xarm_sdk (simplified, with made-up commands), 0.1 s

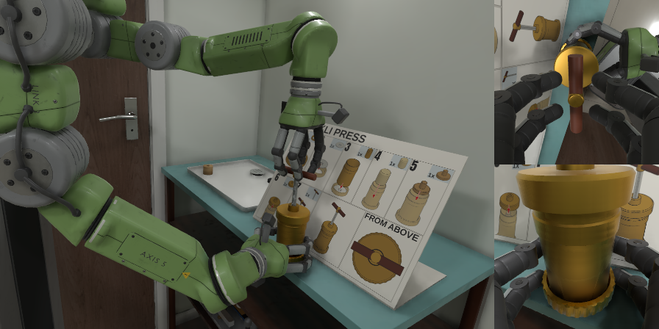R 463 -35 30, 70 69 -18, 70 -71 0, 52, tips 18 -32 146, 18 35 146, -18 42 146, -18 -39 146. L 464 -36 200, 0 0 -100, -81 -59 0, 27, tips 19 21 146, 18 -22 146, -18 -21 146, -18 21 146. Base. Camera 219 -665 411, 21 93 -29, 98 -20 5
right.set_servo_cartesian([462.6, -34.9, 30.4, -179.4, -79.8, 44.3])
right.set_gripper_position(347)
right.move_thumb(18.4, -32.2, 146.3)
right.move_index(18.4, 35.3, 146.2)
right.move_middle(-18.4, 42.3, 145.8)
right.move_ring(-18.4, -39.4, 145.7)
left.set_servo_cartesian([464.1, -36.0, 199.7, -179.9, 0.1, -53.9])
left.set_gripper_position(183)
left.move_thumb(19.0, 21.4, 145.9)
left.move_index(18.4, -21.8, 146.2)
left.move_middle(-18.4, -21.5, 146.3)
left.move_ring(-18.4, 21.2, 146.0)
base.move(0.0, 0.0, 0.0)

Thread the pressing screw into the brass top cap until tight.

right.set_servo_cartesian([462.3, -35.5, 30.4, -178.9, -80.0, 43.7])
right.set_gripper_position(249)
right.move_thumb(18.2, 0.8, 134.3)
right.move_index(19.4, -11.7, 126.2)
right.move_middle(-17.4, -7.8, 127.8)
right.move_ring(-17.4, 8.5, 127.7)
left.set_servo_cartesian([463.8, -36.1, 201.8, -180.0, 0.1, -53.1])
left.set_gripper_position(199)
left.move_thumb(19.0, 22.4, 145.9)
left.move_index(18.4, -23.5, 146.3)
left.move_middle(-18.4, -23.3, 146.4)
left.move_ring(-18.4, 22.6, 146.0)
base.move(0.1, 0.0, 0.0)
